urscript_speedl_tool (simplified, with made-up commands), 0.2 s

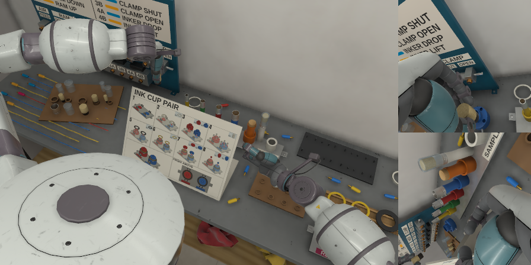R 146 869 610, -82 -26 51, 5 86 51, 11, tips 24 36 133, 26 80 136, 9 55 93. L -143 786 855, 0 100 0, 7 0 -100, 19, tips 21 -36 153, 34 -75 155, 9 -76 154. Base. Camera 1059, 0 80 61, 100 -1 0

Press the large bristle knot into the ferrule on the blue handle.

right: speedl(in_tool([0.000, 0.000, 0.000, 0.00, 0.00, 0.00]), a=5)
right: rq_move(231)
right: set_thumb([0.000, 0.000, 0.000])
right: set_index([0.000, 0.000, 0.000])
right: set_middle([0.000, 0.000, 0.000])
left: speedl(in_tool([0.229, 0.070, -0.026, 0.01, 0.00, 0.23]), a=5)
left: rq_move(245)
left: set_thumb([0.000, 0.000, 0.000])
left: set_index([0.000, 0.000, 0.000])
left: set_middle([0.000, 0.000, 0.000])
set_base([0.000, 0.000, 0.00])
